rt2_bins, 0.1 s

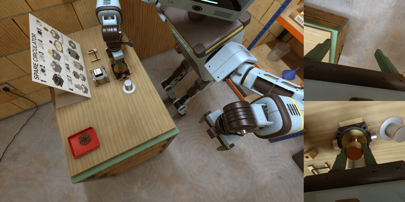R 478 -110 113, 0 0 -100, 2 100 0, 37. L 307 463 231, 0 0 -100, 0 100 0, 110. Base. Camera 589 470 838, -21 -36 -91, -89 46 3

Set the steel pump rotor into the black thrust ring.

0 128 128 126 128 128 128 192 128 128 128 128 128 128 0 128 128 128
